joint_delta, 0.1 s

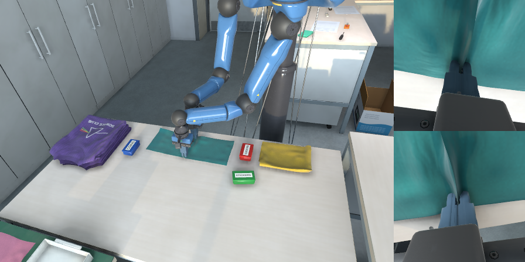R joints -34 12 88 0 -99 -11, 437 24 814, 1 0 -100, 71 -71 1, 4. L joints -11 19 78 0 -97 -124, 541 126 814, 0 0 -100, -71 70 0, 3. Torso joints 704. Base. Camera 823 1028 1713, -29 -72 -63, -90 43 -8

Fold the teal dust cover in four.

R501502487500504499496 L501502487502509499502 B500500500
